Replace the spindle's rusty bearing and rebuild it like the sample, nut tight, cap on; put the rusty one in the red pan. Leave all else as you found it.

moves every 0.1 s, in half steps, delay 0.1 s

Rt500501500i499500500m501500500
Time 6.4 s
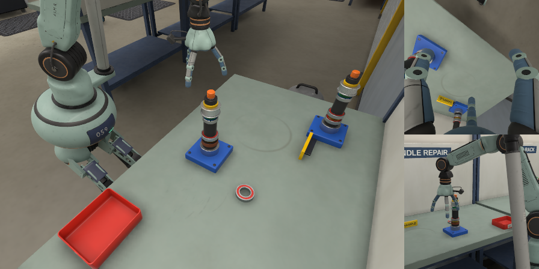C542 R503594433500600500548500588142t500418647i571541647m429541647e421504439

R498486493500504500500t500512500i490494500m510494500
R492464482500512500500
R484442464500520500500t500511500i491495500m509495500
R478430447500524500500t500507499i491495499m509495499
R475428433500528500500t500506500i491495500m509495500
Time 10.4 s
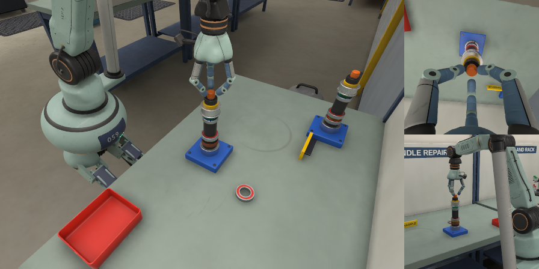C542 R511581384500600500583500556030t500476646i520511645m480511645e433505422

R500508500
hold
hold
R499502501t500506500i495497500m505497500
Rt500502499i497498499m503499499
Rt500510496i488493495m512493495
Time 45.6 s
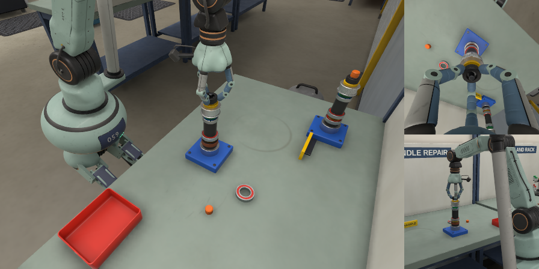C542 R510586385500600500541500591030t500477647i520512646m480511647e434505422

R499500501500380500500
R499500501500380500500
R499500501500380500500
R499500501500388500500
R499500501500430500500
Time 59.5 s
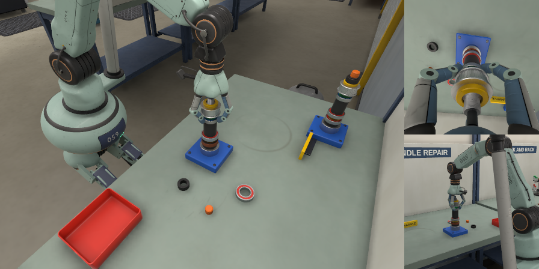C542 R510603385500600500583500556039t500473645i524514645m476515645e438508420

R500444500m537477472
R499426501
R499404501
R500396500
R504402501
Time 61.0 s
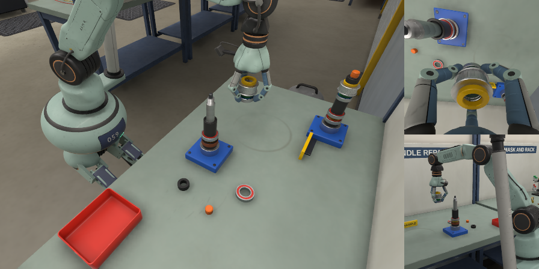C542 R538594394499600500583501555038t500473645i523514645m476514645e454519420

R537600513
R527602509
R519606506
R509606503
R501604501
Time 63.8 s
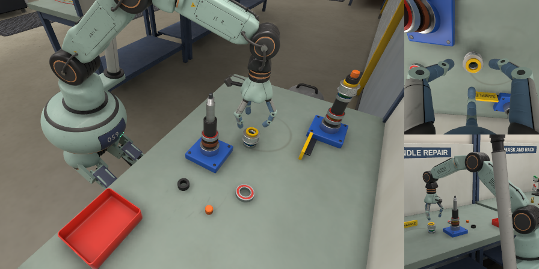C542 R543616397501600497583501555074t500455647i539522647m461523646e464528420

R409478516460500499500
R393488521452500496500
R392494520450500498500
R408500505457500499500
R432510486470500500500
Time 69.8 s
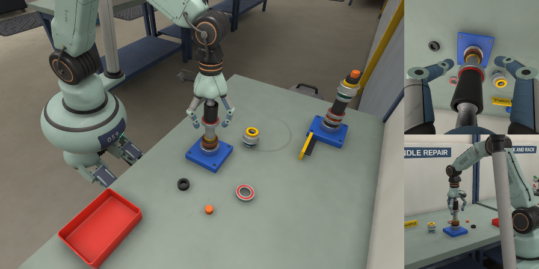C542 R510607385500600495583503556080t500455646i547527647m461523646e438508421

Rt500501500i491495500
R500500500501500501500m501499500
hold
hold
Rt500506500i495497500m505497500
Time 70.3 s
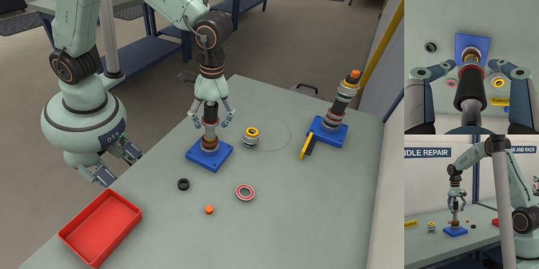C542 R510606385500600500583500556069t500457647i537521647m463521647e439508419

Rt500512500i489494500m510494500
Rt500512500i489494500m510494500
Rt500505500i496498500m504498500
Rt500510497i488493496m512493496
Rt500524489i471483484m529483484
Rt500537480i457475468m543475469
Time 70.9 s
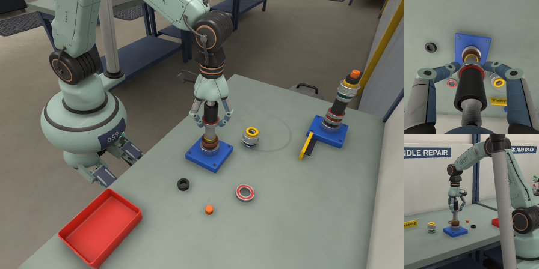C542 R510606385500600500583500556050t500467647i529517647m471517647e439508419

Rt500538478i456475466m543475467
R500498500500502500500t500537479i457475467
R500496500500516500500
R500492500500530500500t500536480m542474468
R501486501500538500500
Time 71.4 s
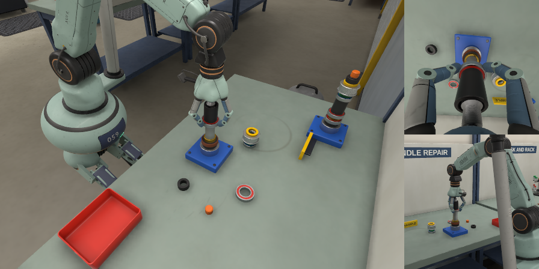C542 R510607385500600500587500549046t500470646i527516646m473517646e439509419

R501482501500538500500
R500480500500534500500
R499482501500528500500
R500488500500516500500
R500492500
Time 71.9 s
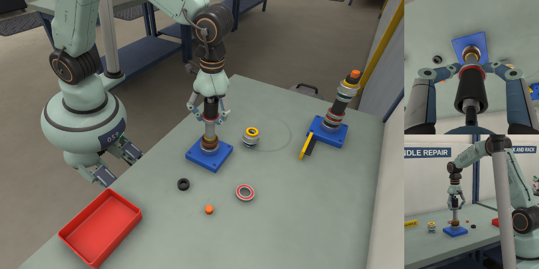C542 R510603385500600500598500521046t500470646i527516646m473516646e438508420

hold
hold
R499472499500494500500t500534481i459475469m541475470
R500442500500490500500t500532483i461476472m539476473
R499414501500486500500t500531484i462477474m538477474
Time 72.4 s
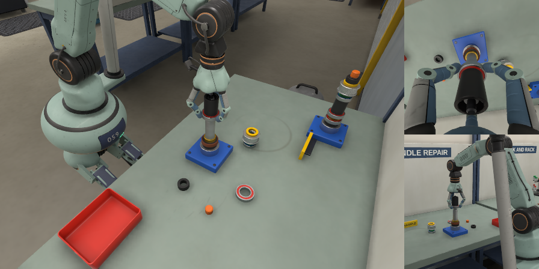C542 R510598384500600500597500523046t500470645i527516646m473516646e437507420

R499400501500484500500t500530485i463478476m536478476
R502402504500484500500t500529486i464478477m536478477
R505416510500486500500t500528487i465479478m535478478
R511448524500488500500
R517482540500488500500i466479478m534479479
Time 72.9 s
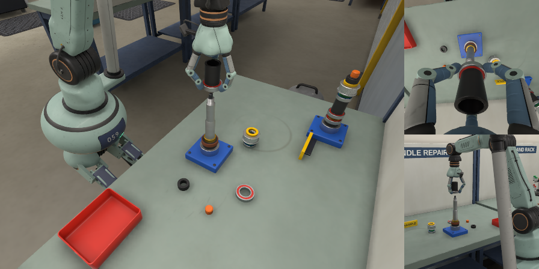C542 R511575386500600500593500536046t500469646i527516646m472516646e433505423

R526518560500488500500
R531542575500484500500
R533560579500482500500
R531572575501482499500
R529580565501484499500
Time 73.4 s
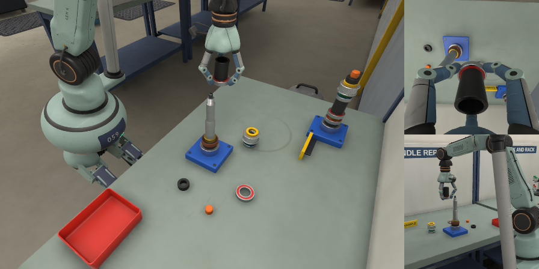C542 R518582402500600499588501547046t500470646i527516646m472516646e435505426

R525586556500488500500t500527487i467479479
R519594547501492501500
R514598538
R509604525501500499500
R506604517
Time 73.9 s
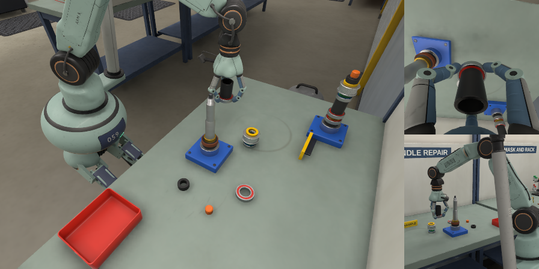C542 R524611417499600500583501556047t500469646i527516646m473516646e446511428

R503606508
R502602504
R500584500
R500564500
R499542499
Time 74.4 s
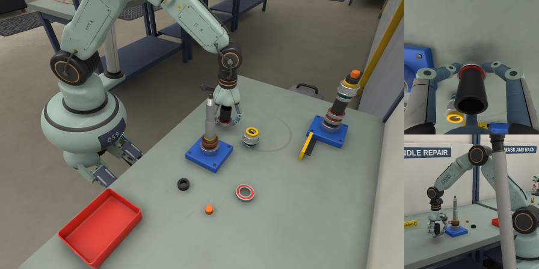C542 R525637419500600500583500556047t500469646i527516646m473516646e457520427

R500526500
R500512500
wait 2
Rt500514495i482489492m518489492
Rt500499500i499500500m501500500
R500496500t500498500i502501500m498501500
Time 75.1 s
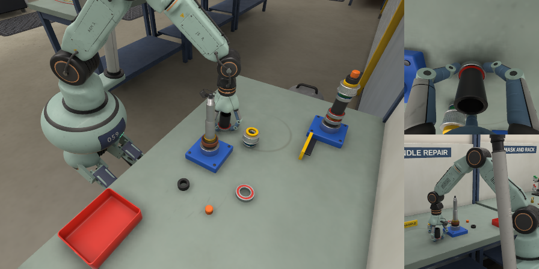C542 R525642419500600500583500556047t500469646i527516646m473516646e460522426

R500494500t500497500i503502500m497502500
R500488500t500490500i509505500m491505500
R500480500t500487500i512507500m490506500
R500466500t500491500i509505500
R500448500i504502500m496502500
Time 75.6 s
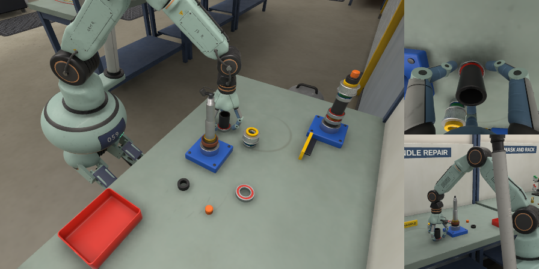C542 R525640419500600500583500556065t500459646i535520646m465520646e459521426

R500424500t500500501m499501501
R499410499
R493414493
R487424482494500500500
R475446468479500499500
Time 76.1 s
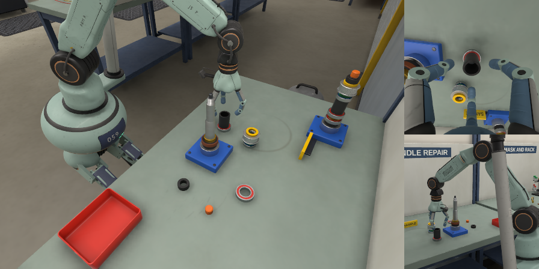C542 R524620419500600500583500556074t500455647i539522646m461523647e450513428

R464466459463500499500
R456482448450500498500
R451494438443500496500
R458508436452500496500
R471524437465500497500
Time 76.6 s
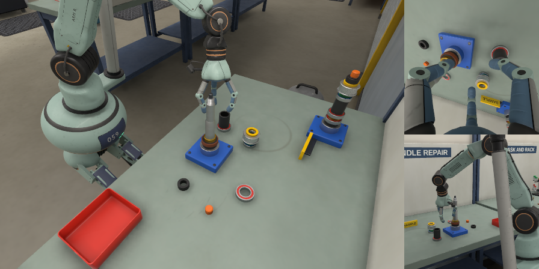C542 R514611405502594466583517553074t500455647i539522646m461523647e439506431

R482546437479500499500
R492562444
R499562460
R499556480
R501542496
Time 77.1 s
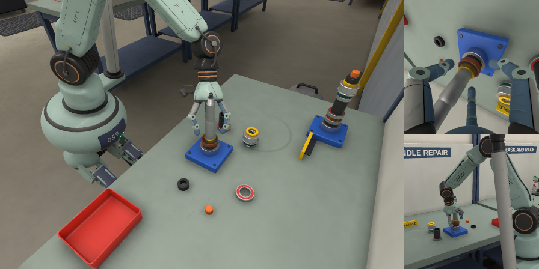C542 R510621390503587451583525549074t500455647i539522646m461523647e444510428

R500528500
R500516500
R500508500
R500504500
hold
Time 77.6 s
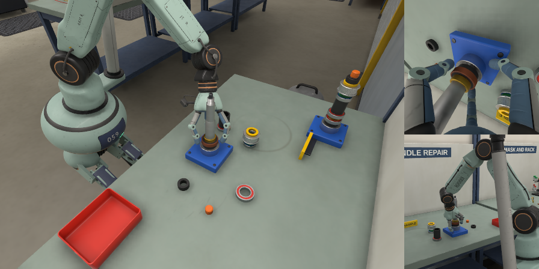C542 R510630389503587450583525549074t500455647i539522646m461523647e448513427

hold
hold
Rt500521500i490495500m516491500
Rt500519503m512493503
Rt500519502m512493502
Rt500519501m510492502
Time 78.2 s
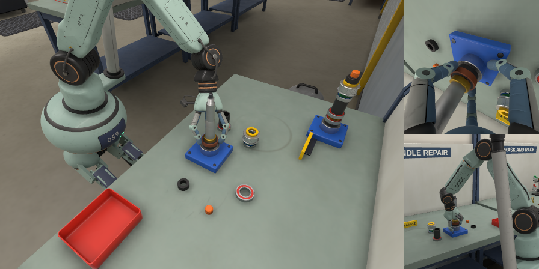C542 R510630389503587450583525549059t500464649i533519646m467520648e448513427

R503504500500500500500t500522499i499499500m511489501
Rt500526496m511486500
hold
Rt500524494
Rt500522494m512484497
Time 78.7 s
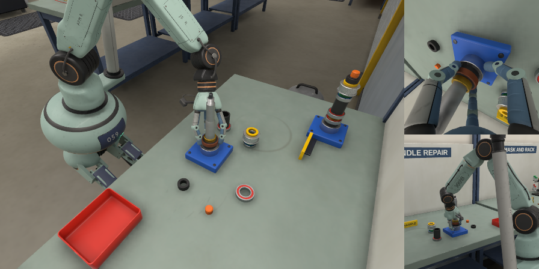C542 R509630389503586450584525549054t500468654i530517646m467523653e448512427

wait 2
R501510501
R497514500
R497510500
R500504503
R501494501
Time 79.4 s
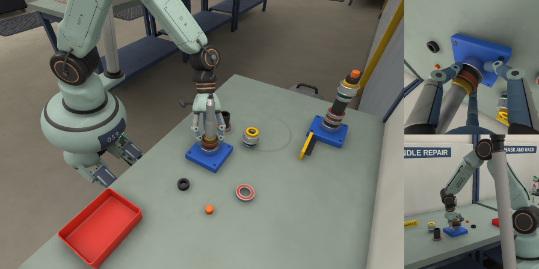C542 R509631389503586450583525549052t500472653i530517646m468523653e448512427

R501482501
R501468501
R503454503
R503442503
R503434503
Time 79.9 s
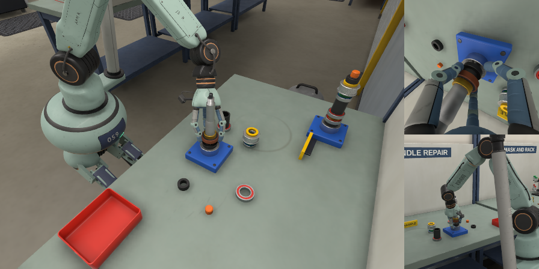C542 R508625389503587451583525549052t500473653i530517646m467525653e445510427

R503424506
R503426506
R503440506
R503454506
R504470504
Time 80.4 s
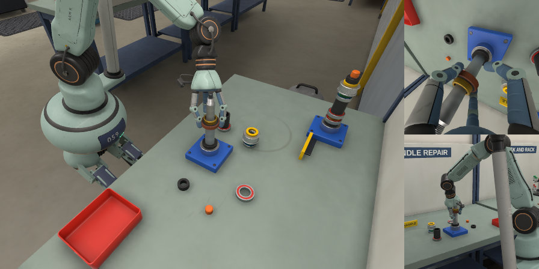C542 R508611389503587451584525549052t500474653i530517646m467525654e437505429

hold
hold
hold
R501504501
R501508501
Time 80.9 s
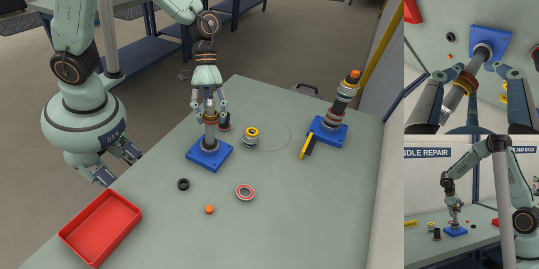C542 R508608389503587450584525549052t500475652i530517646m465524654e435505429

hold
hold
hold
R500506500t500508498m508492499
R500502500t500499500m501500500
R501498501t500498500i502501500m498501500
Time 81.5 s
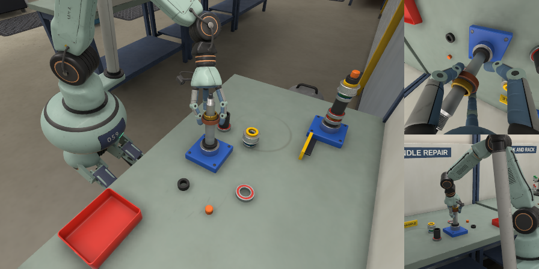C542 R508609389503587450584525549052t500475652i530517646m463523654e436505429

R501498499503500500500t500496499i504502500m497502499
R503494494513500504500t500489496i509505500m496501496
R504490487527502506500t500479493i519511500m494501493
R506488479541502508500t500478491m497499494
R508488477548502510500t500491497i510506500m501498497
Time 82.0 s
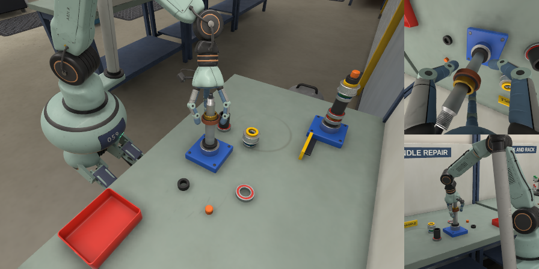C542 R509607388500593463583520551075t500459648i542524647m460525649e435505428

R509488481540500507500t500502500i500500499m503497499
R507492490527500503500i495497500m504497500
R503496494517500502500t500505501i492495500
R501498496509500503500i491495500
Ri493496500
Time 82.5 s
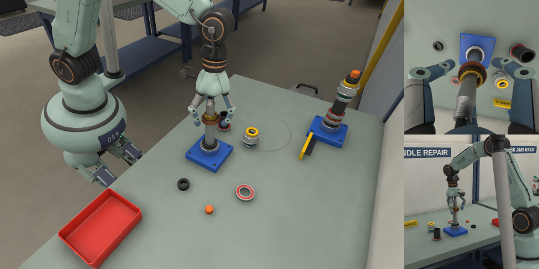C542 R510605385495599490583509555074t500457647i542525647m462522647e439508421

hold
R499500499500500500500m501500499
hold
R500500500t500506500i495497500m506497500
Rt500512500i490494500m510494500
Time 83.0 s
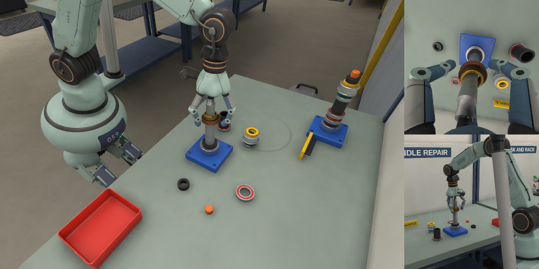C542 R510605385495599491583509555068t500458647i537521646m464521646e440509421

Rt500512500i490494500m510494500
Rt500505500i490494500m509495500
Rt500502500i499500500m501499500
Rt500515494i481489492m519489492
Rt500530486i465480479m536480478
Rt500539477i454474465m546474464
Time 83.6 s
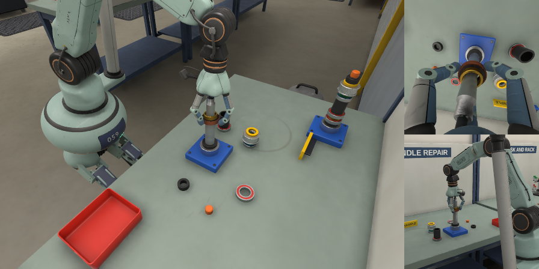C542 R510605385495599491583509555049t500469647i529517647m472516647e440508421

R500498500500502500500
R500496500503516497500t500537479i456474466m544474466
R500492500507528495500t500536479
R500486500508536494500
R497482500508538494500
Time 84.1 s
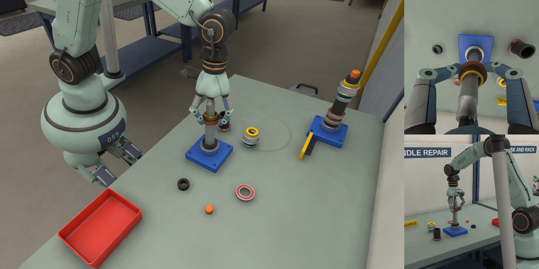C542 R510605385496600494589507546046t500471645i528516646m473516646e440509420

R499482499507534493500
R500484497505528494500
R500490500504516498500
hold
R500498500
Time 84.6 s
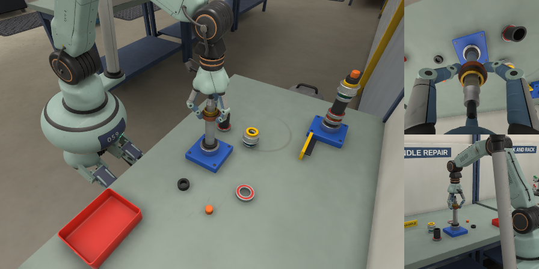C542 R510601385500600500598500520046t500471645i528516646m473516646e437507420

hold
R500494500t500534482i457476469m542475469
R500474500500496500500t500531484i460477473m539476473
R500450500500490500500t500529485i462478475m537477475
R499424501500486500500t500528487i463479477m536478477
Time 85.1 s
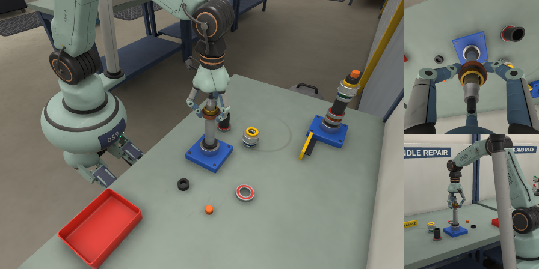C542 R510599385500600500598500521046t500471645i528517646m473516646e437507420

R499406499500482500500t500527487i465480478m535479478
R497406497500482500500t500526488i465480479m534480479
R493420493500484500500i466480480m534480480
R481450482500488500500t500525489
R466476469500490500500i467481481m533480481
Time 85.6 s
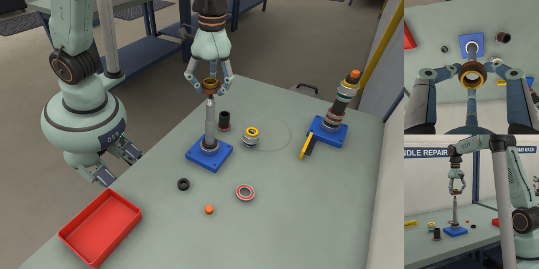C542 R509577384500600500593500536046t500471645i528517646m473516646e432504422

R450504454500486500500
R438524443500484500500m532481481
R431532436500482500500
R428534433500480500500
R427534435499480501500
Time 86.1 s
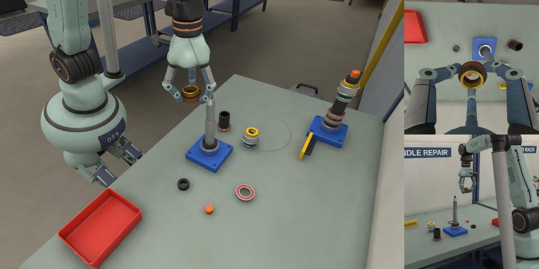C542 R495578371500600500588499548046t500471646i528517646m473516646e426502422

R425534433499482501500
R427534432499482501500
R428534433499482501500
R428534433500480500500
R427536432499480499500
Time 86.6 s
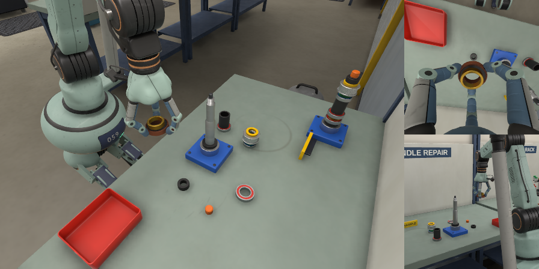C542 R475588353500600500578500563046t500471646i528517646m473516646e423502418

R428538433499480501500
R430538435499482501500
R431544436499482501500
R433550437497482500500
R438558443497484500500
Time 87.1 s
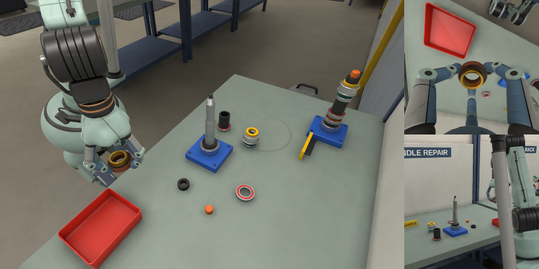C542 R455599335500600501565499576046t500471646i528517646m473516646e422505409

R443566447499486501500
R452576455
R463580466
R478570482
R491552492
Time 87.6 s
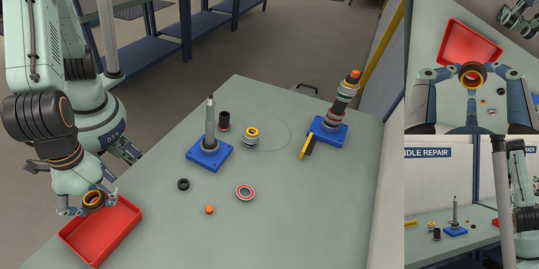C542 R441618322500600500557500582046t500471646i528517646m473516646e422512395

R499528499
hold
hold
R500498500t500524489
R501502499500498500500
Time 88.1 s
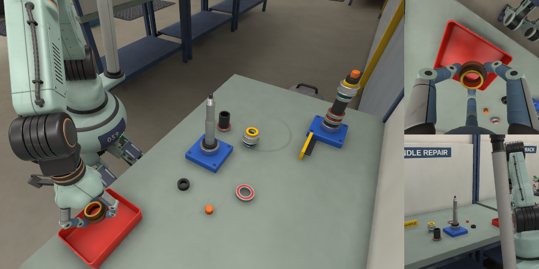C542 R440625321500600500557500582046t500471646i528517646m473516646e423514391

R505522494500492500500
R508546491500488500500
R507562493500492500500
R503564497
R500550500
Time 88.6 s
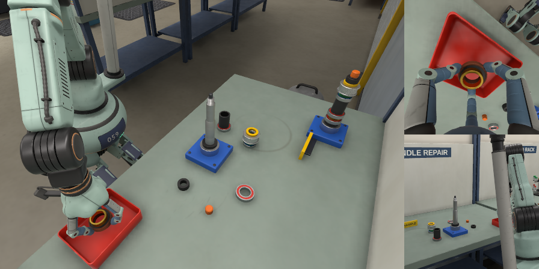C542 R441634319500600500552500585046t500471646i528517646m473516646e425518386

R500532500
R500514500
hold
hold
Rt500513496i482490493m518490493
R500500500t500501500i499500500m501500500
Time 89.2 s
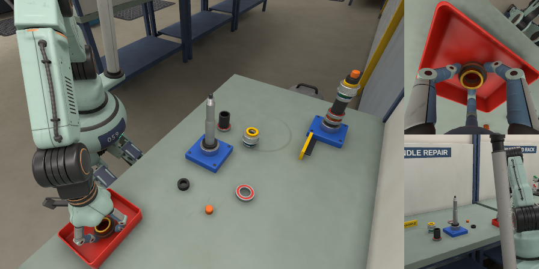C542 R441641319500600500552500585046t500470646i528516646m473516646e426522383

R500498500t500498500i502501500m498501500
R501494501t500496500i503502500m497502500
R500484503t500494500i505503500m495503500
R500476503t500493500i505503500
Rt500495500i503501500
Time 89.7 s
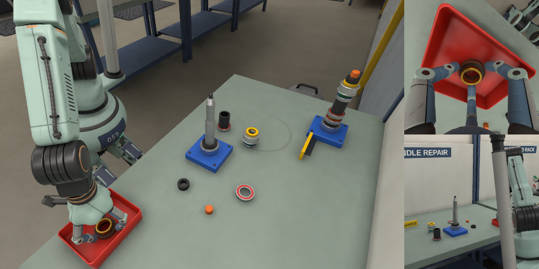C542 R441639319500600500552500585057t500465646i532519646m468518646e426521384

R500494500i501500500
R500500500
hold
Rt500505500i495497500m505497500
R500502500t500511500i490494500m510494500
R500504500t500511500i490494500m510494500
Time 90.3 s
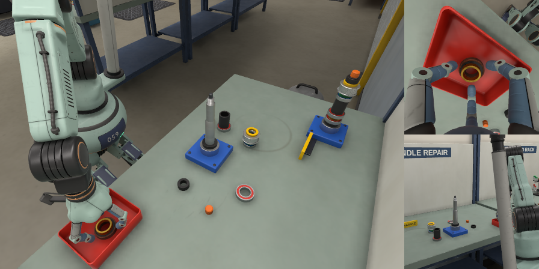C542 R441638319500600500552500585058t500463646i532519646m468519646e426520385

Rt500511500i490494500m510494500
Rt500510500i490495500m509495500
Rt500502500i496498499m504498499
Rt500503498i494497497m507496497
Ri493496496m508496496
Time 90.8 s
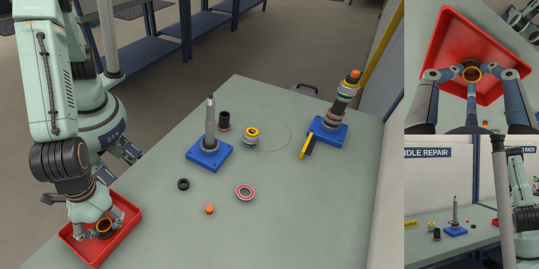C542 R441638320500600500552500585037t500475647i523513647m477513647e426520385

R500498500t500505497i492496496m509495495
R500484500500504500500t500505498i491496497m509495496
R503464500500508500500t500506498i491496497m509495496
R513444504500510500500t500507498i490495496m510494496
R527432509500510500500t500508497i489495495m511494495
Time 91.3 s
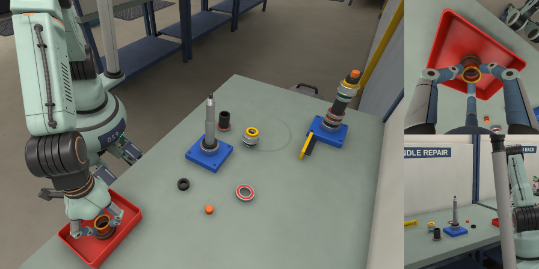C542 R442633320500600500555500583034t500475645i522512646m478512646e425519386

R552440515500510500500t500509497i488494495m512493495
R576456521500510500500t500509496i487494494m513493494
R593478526500510500500t500510496i487493494m514492494
R604492529501512499500
R607500531501512499500
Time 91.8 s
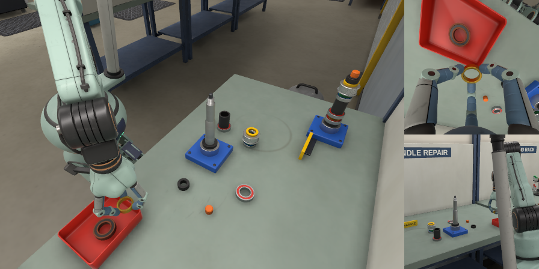C542 R460621325500600499563501577033t500475645i522512645m478512646e429515394

R607500531500512500500t500507497i489494495m512494495
R607500531500514500500t500506498i491495496m510495496
R607500531501514499500t500505498i492496497m509495496
R607500531501512499500t500506498i491496496m510495496
R606500530501512499500t500508497i489495495m511494495
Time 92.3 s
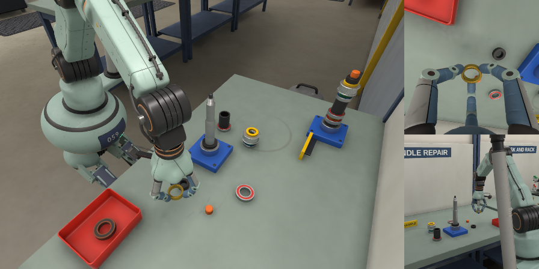C542 R490621333500600500573500569034t500475645i522512645m478512646e440520395

R607500531500512500500t500507497i491495496m510495496
R607500531499512499500i490495496m510494496
R606502533500512497500t500506498i492496497m509495497
R604504531501512499500t500507497i490495496m510494495
R597514527501510499500t500509497i489494495m512493495
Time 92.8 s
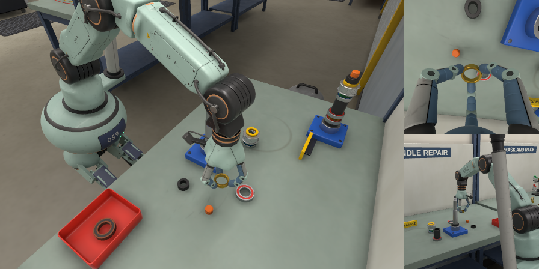C542 R519621342500600500580500560034t500475645i522512645m478512646e454532395

R583528522499508499500t500510496i487493494m514492493
R554536515499506499500m514493494
R527536509
R509524503
R501512501
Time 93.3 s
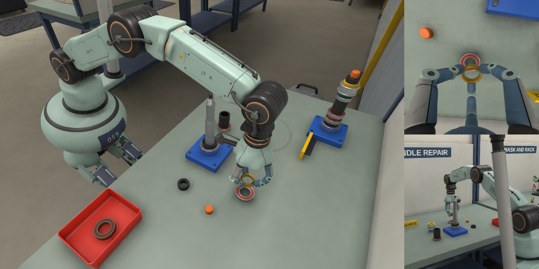C542 R535629346500600500583500555033t500475645i522512645m478512646e466547395

Rt500506498i492496497m508495497
hold
hold
R500524494
R497548492
R497550494
